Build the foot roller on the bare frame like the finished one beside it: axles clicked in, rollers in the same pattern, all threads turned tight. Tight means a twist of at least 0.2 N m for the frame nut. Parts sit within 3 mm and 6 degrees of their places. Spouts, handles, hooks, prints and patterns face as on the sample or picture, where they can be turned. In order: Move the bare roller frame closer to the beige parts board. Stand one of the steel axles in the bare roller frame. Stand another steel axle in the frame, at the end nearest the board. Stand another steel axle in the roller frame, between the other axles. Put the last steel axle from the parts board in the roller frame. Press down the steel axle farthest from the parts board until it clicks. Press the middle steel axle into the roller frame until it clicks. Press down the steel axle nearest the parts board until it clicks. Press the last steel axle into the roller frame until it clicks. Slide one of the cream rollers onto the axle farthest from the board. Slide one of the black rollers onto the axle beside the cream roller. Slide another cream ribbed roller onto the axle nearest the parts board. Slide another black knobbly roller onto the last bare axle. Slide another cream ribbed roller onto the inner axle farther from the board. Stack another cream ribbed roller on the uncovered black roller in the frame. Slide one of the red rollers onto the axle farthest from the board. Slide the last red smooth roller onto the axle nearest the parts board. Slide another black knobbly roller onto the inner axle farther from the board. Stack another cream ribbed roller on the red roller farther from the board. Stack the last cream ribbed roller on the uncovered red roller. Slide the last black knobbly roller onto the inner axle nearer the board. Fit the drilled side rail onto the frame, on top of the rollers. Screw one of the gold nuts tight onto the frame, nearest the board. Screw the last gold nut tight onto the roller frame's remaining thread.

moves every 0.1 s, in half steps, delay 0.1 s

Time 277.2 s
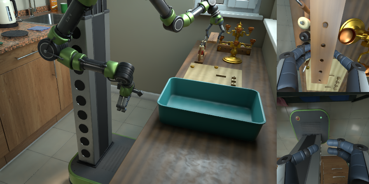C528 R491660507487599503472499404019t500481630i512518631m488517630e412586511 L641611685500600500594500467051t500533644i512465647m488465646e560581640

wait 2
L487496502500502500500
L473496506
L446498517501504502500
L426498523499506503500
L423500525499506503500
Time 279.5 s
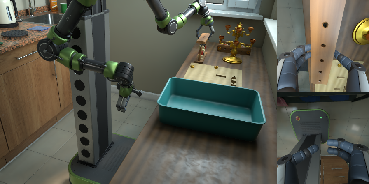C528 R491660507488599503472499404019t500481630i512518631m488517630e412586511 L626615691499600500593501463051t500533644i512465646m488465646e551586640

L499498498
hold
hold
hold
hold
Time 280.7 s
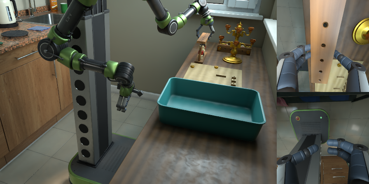C528 R491660507487599503472499404019t500481630i512518631m488517630e412586511 L626614691498600500593501464051t500533644i512465646m488465646e551586640

L499508498
L499510498
L497510499
L496512498
L496510498
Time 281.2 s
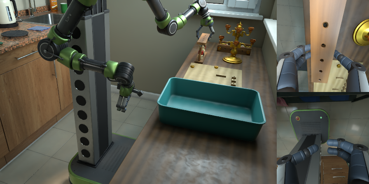C528 R491660507487599503472499404019t500481630i512518631m488517630e412586511 L626616690498600500594501466051t500533644i512465646m488465646e551587640

L499510498
L499510498
L499510498
L499510498
L499510498
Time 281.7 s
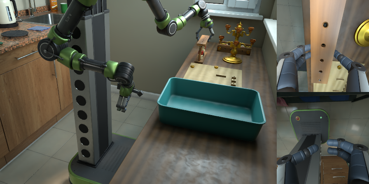C528 R491660507487599503472499404019t500481630i512518631m488517630e412586511 L625619690498600499594501466051t500533644i512465646m488465646e550587639

L497510499t500467489i500531490m500531490
L496510498
hold
L499502498
hold
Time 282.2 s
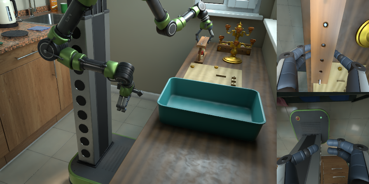C528 R491660507487599503472499404019t500481630i512518631m488517630e412586511 L625622690498600500594501466052t500534645i512465646m488465646e550588639

hold
L499500498t500474493i500524494m500524494
Lt500491499i500508499m500508499
Lt500501500i500499500m500499500
Lt500502500i500498500m500498500
Lt500503500i500497500m500497500
Lt500503500i500496500m500496500
Lt500507500i500494500m500494500
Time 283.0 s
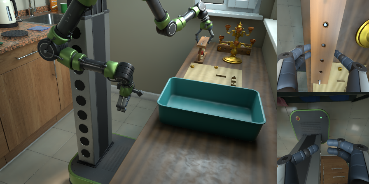C528 R491660507487599503472499404019t500481630i512518631m488517630e412586511 L625622690498600499594501466058t500537645i512462646m488462646e550588639

Lt500505500i500496500m500496500
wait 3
L497496499
L497494499
L497492499
L499490498
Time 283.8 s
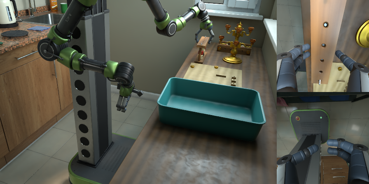C528 R491660507487599503472499404019t500481630i512518631m488517630e412586511 L625622690498600499594501466067t500542645i512458646m488458646e550588639

L499482498
L499474498
L499468498
L499468498
L499476498
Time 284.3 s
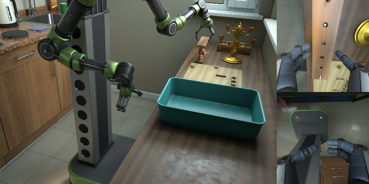C528 R491660507487599503472499404019t500481630i512518631m488517630e412586511 L625617690498600500594501466067t500542645i512458646m488458646e550587639

hold
hold
hold
L501492490500496500500t500495500i500504500m500504500
L503488476500490500500t500488500i500512500m500512500
L514488445500486500500t500496500i500503500m500503500
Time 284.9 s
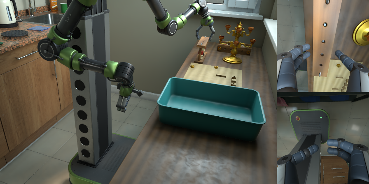C528 R491660507487599503472499404019t500481630i512518631m488517630e412586511 L626615690498600499594501467064t500540645i512460646m488460646e551587640

L523492412500484500500t500485498i500511499m500511499
L531498388502486499500t500496500i500505500m500505500
L535502376502488499500
L534508371500488500500t500493499i500506499m500506499
L534514371499486498500t500482495i500514497m500514497
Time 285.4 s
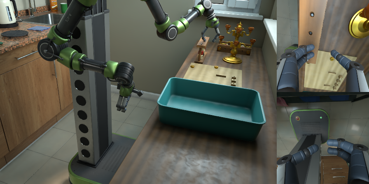C528 R491660507487599503472499404019t500481630i512518631m488517630e412586511 L631614670499600500597501476043t500530645i512470646m488470646e550592630

L533526374499484498500t500502501i500500501m500500501
L532540380499482498500
L529560392500480500500i500493502
L524580407500480500500
L516598431501480497500
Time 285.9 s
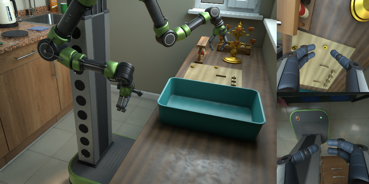C528 R491660507487599503472499404019t500481630i512518631m488517630e412586511 L638622644499600499599501489041t500530645i512472647m488472647e548597616

L510604454501482497500
L503590476501486497500
L501564487
L499534496500496500500
L499514498500498500500
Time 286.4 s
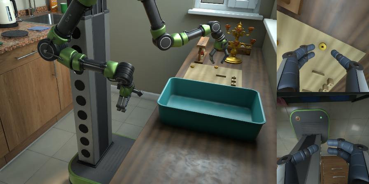C528 R491660507487599503472499404019t500481630i512518631m488517630e412586511 L640641636500600500600500500043t500530646i512471647m488471647e542601610

hold
hold
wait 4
L498512501t500495500i500506500m500506500
L498526501501500497500
L498534501t500495500m500506500
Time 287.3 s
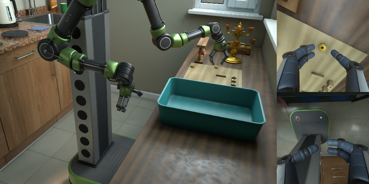C528 R491660507487599503472499404019t500481630i512518631m488517630e412586511 L640643637500600500600500500041t500530646i512472647m488472647e542601610

L500530500t500495500i500506500m500506500
L500518500t500495500i500506500m500506500
Lt500495500i500506500m500506500
Lt500495500i500506500m500506500
Lt500495500i500506500m500506500
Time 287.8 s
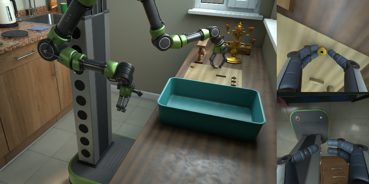C528 R491660507487599503472499404019t500481630i512518631m488517630e412586511 L640648637501600500600499500023t500521646i512481647m488481647e541601609

Lt500499500i500503500m500501500
Lt500495498i500504498m500504498
R499494498 L497494499t500490496i500507497m500507497
R499486498e500486500 L497486499t500486494i500510496m500510496e500486500
R497474499e500472500 L497472499e500472500
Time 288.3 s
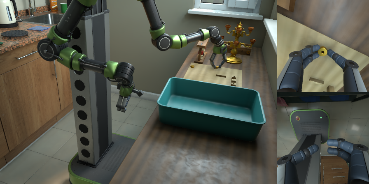C528 R491660507487599503472499404019t500481630i512518631m488517630e412586511 L640648637501600500600499500018t500519645i512484647m488484647e541601609

R497462499e499458498 L499458498i500510496m500511496e500458500
R497452499e499452498 L499448498e502452499
R497442499e500448500 L499438498t500489496e503448501
R497438499e498446501 L499434498e503446501
R498438501e498446501 L497436499e503446501
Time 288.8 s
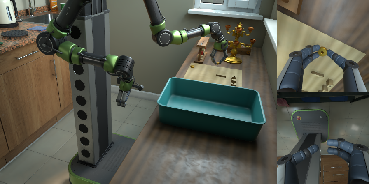C528 R491651507487599503472499404019t500481630i512518631m488517630e412578511 L640640637501600500600499501017t500518644i512484646m488484647e541593609

R500442500e500448500 L497442499t500491497i500508497m500510496e500446500
R499446498e500448500 L497444499t500493498i500507498m500508497e500446500
R499446498e500448500 L497444499e500446500
R497448499e500448500 L499446498t500492498e502446499
R497448499e500448500 L499446498e502446499
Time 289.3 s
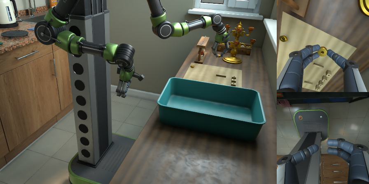C528 R491639507487599503472499404019t500481630i512518631m488517630e412566511 L640627637501600500600499501017t500518645i512484647m488484647e541582609

R497450499e500448500 L499448498e502446499
R499448498e500448500 L498446501e500446500
R499448498e500448500 L498446501e500446500
R499446498e500448500 L497444499e500446500
R497446499e500446500 L499444498e500446500
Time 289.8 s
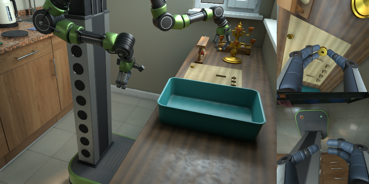C528 R491627507487599503472499404019t500481630i512518631m488517630e412555511 L640616637501600500600499500017t500519645i512484647m488484647e541571609

R497446499e500446500 L497444499e500446500
R497446499e499446498 L497444499e500446500
R499448498e502448499 L497446499e500446500
R499448498e500448500 L499446498e500446500
R499448498e500448500 L499446498e502446499
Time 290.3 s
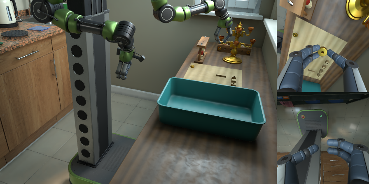C528 R491616507487599503472499404019t500481630i512518631m488517630e412543511 L640605637501600500600499500017t500519645i512484647m488484647e541559609

R497448499e499448498 L499446498e502446499
R497448499e499448498 L497444499e500448500
R497450499e499448498 L497446499e500448500
R497454499e502450499 L497452499e500448500
R497464499e502454499 L497462499e500452500
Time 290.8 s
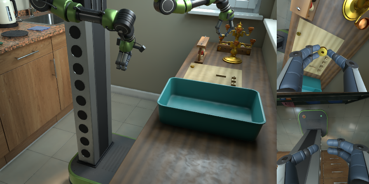C528 R491605507487599503472499404019t500481630i512518631m488517630e412532511 L640594637501600500600499501017t500519645i512484647m488484647e541548609

R497476499e502468499 L497476499e500466500
hold
hold
hold
hold
R499498498 L489502509500498500500
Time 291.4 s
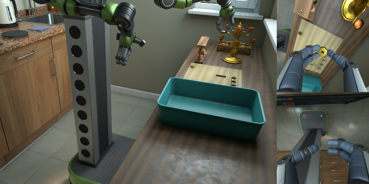C528 R491600507487599503472499404019t500481630i512518631m488517630e412526511 L640589637501600500600499500017t500519645i512484647m488484647e541542609

L478512522500494500500
L456530546500490500500
L438544566500488500500
L425556582501486502500
L419562588501484502500
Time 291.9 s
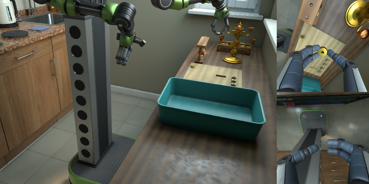C528 R491600507487599503472499404019t500481630i512518631m488517630e412526511 L633595645500600500600500506017t500519645i512484647m488484647e537543610

L421562587503484501500
L425558582502484499500
L441546566502488499500t500490496i500507497
L456532546500490500500
L476516526
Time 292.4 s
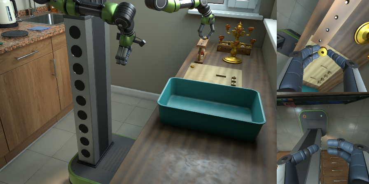C528 R491600507488599503472499404019t500481630i512518631m488517630e412526511 L618607663500600500599500517017t500518645i512484647m488484647e529545612

Lt500491497i500508497
hold
hold
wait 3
L496508498
L496518498
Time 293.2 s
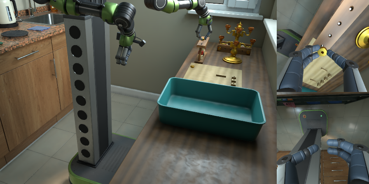C528 R491600507487599503472499404019t500481630i512518631m488517630e412526511 L617609665500600500598500519017t500518645i512484646m488484647e529545613

L496522498
L499520498
L499516498
L499514498
L499512498
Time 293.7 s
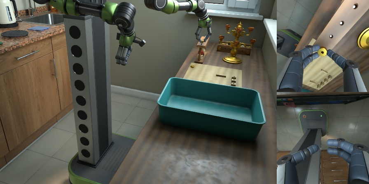C528 R491600507487599503472499404019t500481630i512518631m488517630e412526511 L616613665500600500598500519017t500518645i512484646m488484647e529545613

L499510498
hold
hold
L499500498
Lt500492498
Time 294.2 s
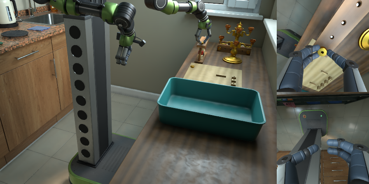C528 R491600507487599503472499404019t500481630i512518631m488517630e412526511 L616615665500600500598500519017t500518645i512484646m488484647e529545613

hold
hold
hold
L499496498500540500500
L499498498500582500500i500507498
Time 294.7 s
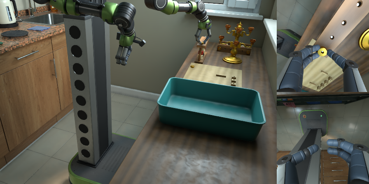C528 R491600507487599503472499404019t500481630i512518631m488517630e412526511 L616615665500600500598500519017t500518645i512484646m488484646e529545613

L499498498500616500500
L499498498499628498500t500490496i500508497m500508497
L499496498499632498500
L499496498499632498500i500509497
L499496498500632500500t500489496i500510497m500509497
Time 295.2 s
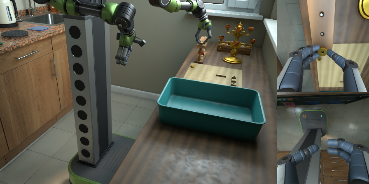C528 R491600507488599503472499404019t500481630i512518631m488517630e412526511 L616616664500600500585501447017t500518645i512484646m488485646e536541621

L499496498500632500500t500488495i500510496m500510496
L499496498498632501500
L499496498498632501500
L499496498498632501500
L499496498500632500500
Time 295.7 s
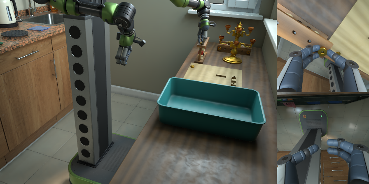C528 R491600507488599503472499404019t500481630i512518631m488517630e412526511 L616616664500600500504500400017t500518645i512485646m488485646e551531632

L497496499501632502500
L497496499501632502500
L497496499501632502500
L497496499501632502500
L497496499503632501500
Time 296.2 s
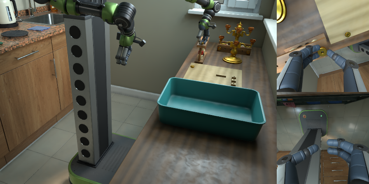C528 R491600507487599503472499404019t500481630i512518631m488517630e412526512 L616616664501600499420500440017t500518645i512485646m488485646e565520634

L497496499503632501500
L497496499503632501500
L498496501503634501500
L498496501503634501500
L498496501502634499500
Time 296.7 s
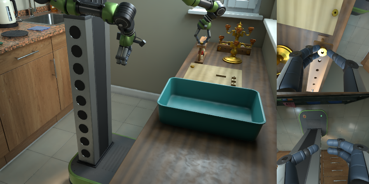C528 R491600507487599503472499404019t500481630i512518631m488517630e412526512 L616616664500600499405500531017t500518645i512485646m488485646e560528624

L498496501503634498500
R497500499 L498496501503634498500
L498496501503634498500
L500496500503632498500
L500496500503632498500
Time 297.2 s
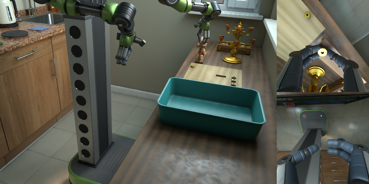C528 R491600507487599503472499404019t500481630i512518631m488517630e412526511 L616616665499600498472501596017t500518645i512485646m488485646e544539614

L499496498502632496500
L500496500502628496500
L500496500502622496500
L501494502504594495500
L501494502504556495500
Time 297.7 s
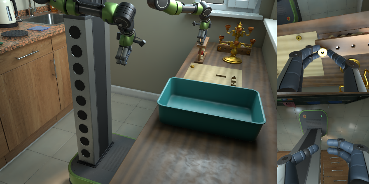C528 R491600507487599503472499404019t500481630i512518631m488517630e412526511 L616616664498600499562502579017t500518645i512485646m488485646e531544611

hold
L501496502501506497500
hold
hold
Lt500489497i500509497m500510497
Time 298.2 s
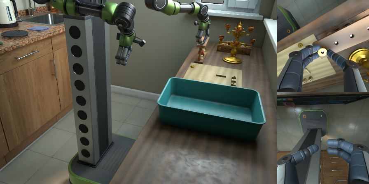C528 R491600507487599503472499404019t500481630i512518631m488517630e412526511 L616616665500600500579500561017t500518644i512485646m488485646e529545611

L498496501500496500500t500495499i500504499m500505499
L497496499500486500500t500501500i500499500m500500499
L497496499500454500500t500502500i500499500m500499500
L497496499500422500500t500503500i500498500m500498500
L499494498500394500500t500503500i500496500m500497500
L499494498502378499500t500504500i500494500m500494500
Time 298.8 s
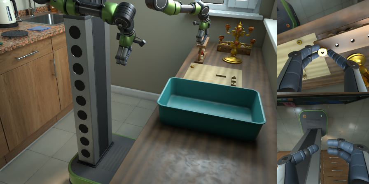C528 R491600507487599503472499404019t500481630i512518631m488517630e412526511 L616616665499600499564501577021t500521645i512483646m488482647e530545611

L500494500503368501500t500504500
L500496500503364501500t500502500i500496500
L500496500503364501500
L499498498503364501500
L499498498500364500500
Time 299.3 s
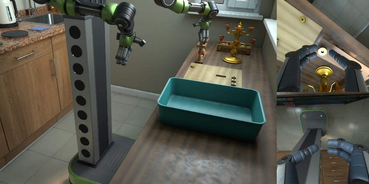C528 R491600507488599503472499404019t500481630i512518631m488517630e412526511 L616615665500600500476500597031t500525645i512477647m488477647e543540614

L499498498500364500500
L497496499498364501500
L497496499498364501500
L497496499498364501500
L496496498500364500500
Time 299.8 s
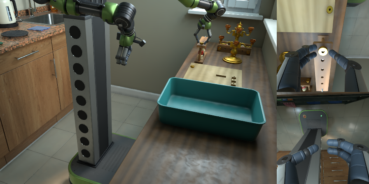C528 R491600507487599503472499404019t500481630i512518631m488517630e412526511 L616615665501600500405501532032t500525645i512476647m488476647e560529624

L496496498500364500500
L496496498500364500500
L497496499498364501500
L497498499498364501500
L497498499500364500500
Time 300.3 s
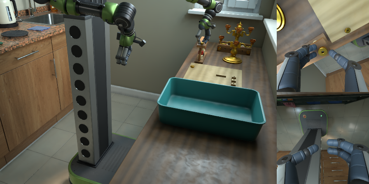C528 R491600507487599503472499404019t500481630i512518631m488517630e412526511 L616615664500600501422501437032t500525645i512476647m488476647e564521633

L498498497499364498500
L499498498499364498500
L497496499499364498500
L497498499499364498500
L498498497499364498500
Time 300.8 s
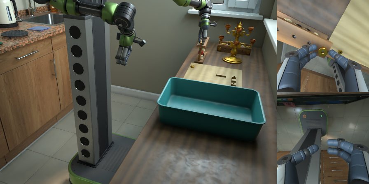C528 R491600507487599503472499404019t500481630i512518631m488517630e412526511 L616615665500600500511500401032t500525645i512476647m488476647e550532631

L498498497500364500500
L497498499500364500500
L499498498502364499500
L499500498502364499500
L498500497502370499500
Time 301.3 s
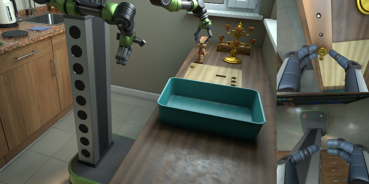C528 R491600507487599503472499404019t500481630i512518631m488517630e412526511 L616615665499600500590501456032t500525645i512476647m488476647e535542620

L499502498502378499500
L499502498503394498500
L502500499502430496500
hold
hold
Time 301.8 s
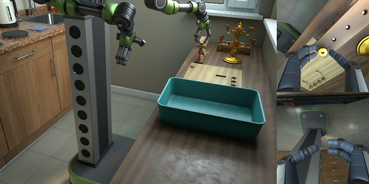C528 R491600507488599503472499404019t500481630i512518631m488517630e412526511 L616615665500600500593500538032t500525645i512476647m488476647e529545612

hold
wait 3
L498500497
hold
hold
hold
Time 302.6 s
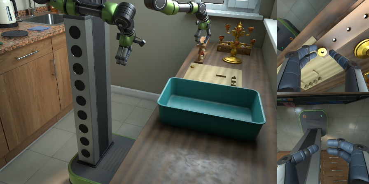C528 R491600507487599503472499404019t500481630i512518631m488517630e412526511 L616616665500600500591500542032t500525645i512476647m488476647e528545611

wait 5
L498498501
hold
hold
hold
L500500500t500497500i500504500m500504500
L501500502501498502500t500496500i500505500m500505500
Lt500496500i500505500m500505500
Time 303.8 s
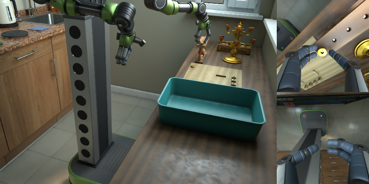C528 R491600507487599503472499404019t500481630i512518631m488517630e412526511 L616616665500600500591500542029t500523645i512478647m488478647e528545611

Lt500496500i500505500m500505500
L500498500500500500500t500496500i500505500m500501500
Lt500496500i500505500
Lt500496501i500501500
L500498500500506500500t500501500i500502499m500502499
L499498498500538500500t500496498i500506498m500507498
